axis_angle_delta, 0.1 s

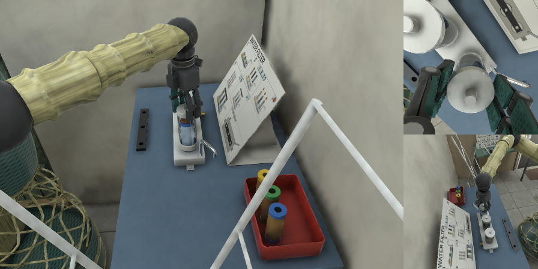R 736 65 181, 1 1 -100, 71 -71 0, 56. Camera 870 -714 721, -9 77 -63, 100 9 -3

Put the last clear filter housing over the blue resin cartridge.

position: 0.0 -0.1 0.0; rotation: 0.01 0.03 -1.00 27.6; gripper: 4.3
